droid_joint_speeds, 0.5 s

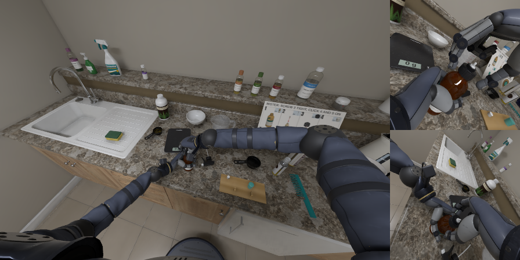R joints 82 14 -108 91 59 -35 34, 507 99 1055, 3 3 -100, 50 86 4, 50, tips 15 14 125, 24 79 125, 6 79 125, -10 40 66, -21 39 59. L joints 8 29 -34 85 114 -18 -10, 520 70 977, 10 -94 -31, -99 -11 0, 17, tips 16 -22 123, 21 -57 124, 5 -52 124, -12 -63 121, -27 -74 109. Torso joints 902. Base. Head 8 45. Camera 130 10 1616, 70 10 -71, 14 -99 0

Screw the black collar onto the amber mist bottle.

[-0.18, -0.02, 0.30, -0.41, 1.37, -0.20, -2.25, 0.48, 0.000, 0.000, 0.000, 0.000, 0.000, 0.000, 0.000, 0.000, 0.000, 0.000, 0.000, 0.000, 0.000, 0.000, 0.000, 0.00, 0.00, -0.01, 0.00, 0.00, 0.01, 0.01, 0.98, 0.000, 0.000, 0.000, 0.000, 0.000, 0.000, 0.000, 0.000, 0.000, 0.000, 0.000, 0.000, 0.000, 0.000, 0.000, -0.001, 0.000, 0.000, 0.000, 0.00, 0.00]
